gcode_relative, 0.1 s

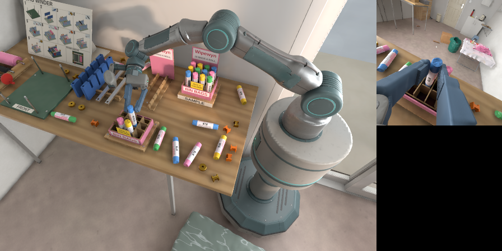R 697 210 142, -22 87 -44, 97 26 2, 21. Base. Camera 293 681 827, 18 -56 -80, -94 -34 2

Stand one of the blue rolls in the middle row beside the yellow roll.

G91 G1 X-0.2 Y0.8 Z-8.6 A-0.1 B-0.3 C0.0 S18.5
